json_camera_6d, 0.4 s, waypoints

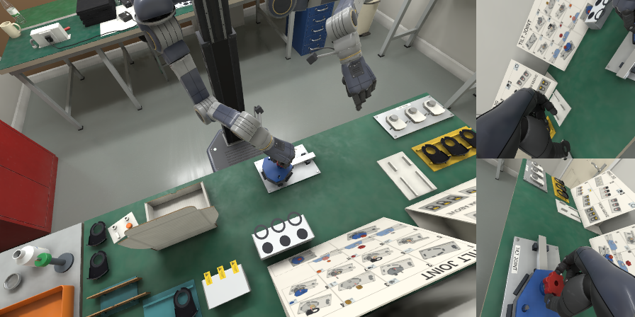R 157 7 798, 11 51 86, 98 7 -16, 17, tips 14 25 124, 15 70 125, 7 44 69, -9 40 62, -21 40 55. L 389 -194 735, 44 42 80, -14 -84 52, 32, tips 15 -15 124, 15 -79 125, 6 -44 74, -10 -40 66, -21 -39 60. Base. Camera 778, -11 -51 -85
{"right": {"position": [0.157, 0.007, 0.798], "rotation": [0.141, -0.860, 0.491, 0.984, 0.067, -0.165], "gripper": 0.017, "thumb": [0.014, 0.025, 0.124], "index": [0.015, 0.070, 0.125], "middle": [0.007, 0.044, 0.069], "ring": [-0.009, 0.040, 0.062], "little": [-0.021, 0.040, 0.055]}, "left": {"position": [0.389, -0.194, 0.735], "rotation": [-0.886, 0.345, 0.311, -0.145, -0.841, 0.521], "gripper": 0.032, "thumb": [0.015, -0.015, 0.124], "index": [0.015, -0.079, 0.125], "middle": [0.006, -0.044, 0.074], "ring": [-0.010, -0.040, 0.066], "little": [-0.021, -0.039, 0.060]}, "base": [0.000, 0.000, 0.000]}

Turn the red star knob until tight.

{"right": {"position": [0.157, 0.008, 0.797], "rotation": [0.827, -0.522, 0.208, 0.552, 0.687, -0.472], "gripper": 0.001, "thumb": [0.016, 0.043, 0.119], "index": [0.017, 0.050, 0.119], "middle": [0.007, 0.044, 0.065], "ring": [-0.010, 0.040, 0.058], "little": [-0.021, 0.040, 0.053]}, "left": {"position": [0.388, -0.195, 0.734], "rotation": [-0.889, 0.343, 0.304, -0.145, -0.840, 0.524], "gripper": 0.031, "thumb": [0.015, -0.015, 0.124], "index": [0.015, -0.079, 0.125], "middle": [0.006, -0.044, 0.074], "ring": [-0.010, -0.040, 0.065], "little": [-0.021, -0.039, 0.060]}, "base": [0.000, 0.000, 0.000]}
